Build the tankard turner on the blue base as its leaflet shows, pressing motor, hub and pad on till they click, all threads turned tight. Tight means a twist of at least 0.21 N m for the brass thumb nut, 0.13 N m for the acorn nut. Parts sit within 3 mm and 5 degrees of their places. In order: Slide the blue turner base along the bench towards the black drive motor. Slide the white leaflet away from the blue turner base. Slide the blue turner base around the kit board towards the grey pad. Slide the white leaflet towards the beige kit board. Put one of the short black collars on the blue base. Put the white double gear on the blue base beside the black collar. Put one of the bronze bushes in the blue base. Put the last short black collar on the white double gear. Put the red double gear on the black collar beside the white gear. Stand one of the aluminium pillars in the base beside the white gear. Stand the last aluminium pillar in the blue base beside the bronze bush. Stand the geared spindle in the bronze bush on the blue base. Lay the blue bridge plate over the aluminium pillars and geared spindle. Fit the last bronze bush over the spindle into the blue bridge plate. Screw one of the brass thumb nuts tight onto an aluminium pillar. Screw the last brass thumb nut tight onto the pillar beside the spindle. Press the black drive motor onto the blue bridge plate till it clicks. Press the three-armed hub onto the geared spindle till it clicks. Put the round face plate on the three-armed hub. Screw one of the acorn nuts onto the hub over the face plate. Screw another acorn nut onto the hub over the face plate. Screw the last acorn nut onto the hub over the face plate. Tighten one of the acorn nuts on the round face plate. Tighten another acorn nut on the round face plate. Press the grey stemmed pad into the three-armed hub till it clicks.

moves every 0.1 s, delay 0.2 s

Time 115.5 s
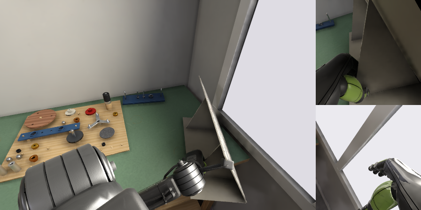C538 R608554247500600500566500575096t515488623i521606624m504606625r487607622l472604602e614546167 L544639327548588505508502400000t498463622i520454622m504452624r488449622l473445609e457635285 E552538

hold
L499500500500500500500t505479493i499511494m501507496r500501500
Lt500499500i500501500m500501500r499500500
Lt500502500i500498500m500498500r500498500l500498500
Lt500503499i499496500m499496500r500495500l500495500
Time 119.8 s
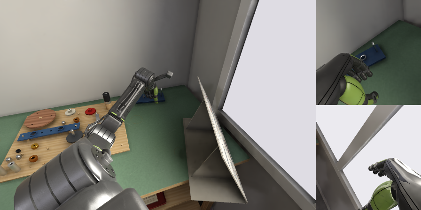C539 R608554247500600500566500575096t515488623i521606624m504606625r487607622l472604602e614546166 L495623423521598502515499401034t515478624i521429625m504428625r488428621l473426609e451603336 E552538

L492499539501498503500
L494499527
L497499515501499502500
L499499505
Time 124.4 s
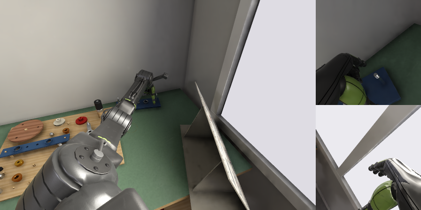C539 R608554247500600500566500575096t515488623i521606624m504606625r487607622l472604602e614546166 L491640442517599502518499402072t516512623i516394624m506457575r490460566l479461559e464596343 E552538

hold
hold
hold
hold
hold
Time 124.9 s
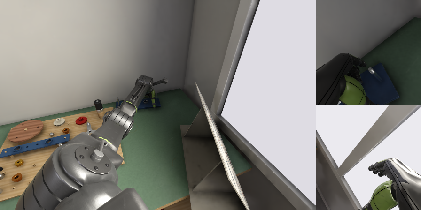C539 R608554247500600500566500575096t515488623i521606624m504606625r487607622l472604602e614546166 L491644442516599503518500402072t516512623i516394624m506457575r490460566l479461559e465596343 E552538

L499498499
hold
L499498498
L499498498
hold
L500499499
L500501499501500499500
L500503498
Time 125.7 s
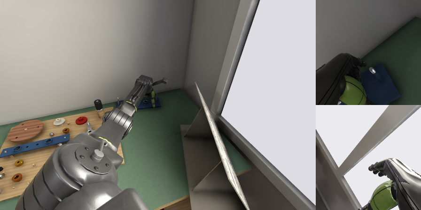C539 R608554247500600500566500575096t515488623i521606624m504606625r487607622l472604602e614546166 L491644442517599503518500402072t516512623i516394624m506457575r490460566l479461559e465596343 E552538

L500504498
L501504498
L501504498
L500504498
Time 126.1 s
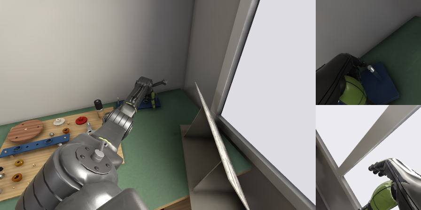C539 R608554247500600500566500575096t515488623i521606624m504606625r487607622l472604602e614546166 L491646442517598504518500402072t516512623i516394624m506457575r490460566l479461559e465597342 E552538

L500503498
hold
hold
L500498499
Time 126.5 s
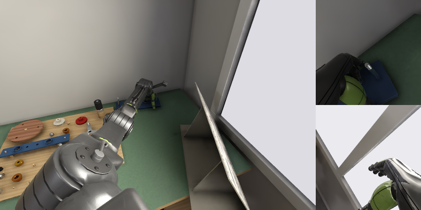C539 R608554247500600500566500575096t515488623i521606624m504606625r487607622l472604602e614546166 L491648442517598503518500402072t516512623i516394624m506457575r490460566l479461559e465597342 E552538

Lt499500500
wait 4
Lt500496501i500505501
hold
L499499499t500496501i499505501
L499499499t500492501i499508501
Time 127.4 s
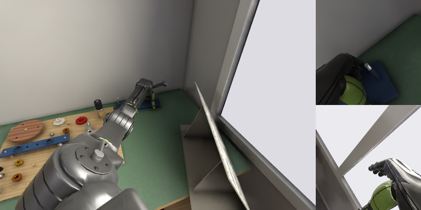C539 R608554247500600500566500575096t515488623i521606624m504606625r487607622l472604602e614546166 L491648442517598503518500402069t515511623i516397625m506457575r490460566l479461559e465597342 E552538

hold
Li500506500
Lt499493500i500500501
hold
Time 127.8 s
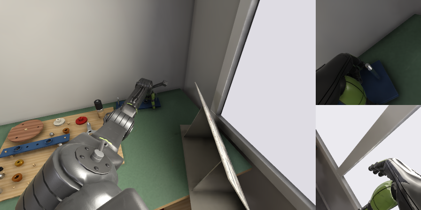C539 R608554247500600500566500575096t515488623i521606624m504606625r487607622l472604602e614546166 L491648442517598503518500402062t515506624i515403625m506457575r490460566l479461559e466597343 E552538

Lt500492501
Lt500490502i500512502m500500499
Lt501473501i502532501m500500497r500499498l500500498
Lt502455497i503548496r500500497
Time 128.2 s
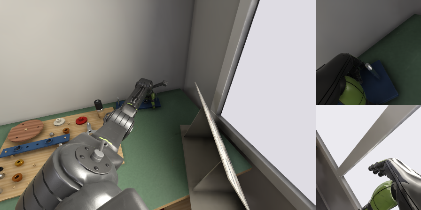C539 R608554247500600500566500575096t515488623i521606624m504606625r487607622l472604602e614546167 L491647442517598503518500402060t515504624i515401626m506457574r490460566l479461559e465597343 E552538

Lt503449494i504550494m500500497l501500497
Lm500500497r500500497
Lm500500497r500500497l501499498
Lm500500497l500500498
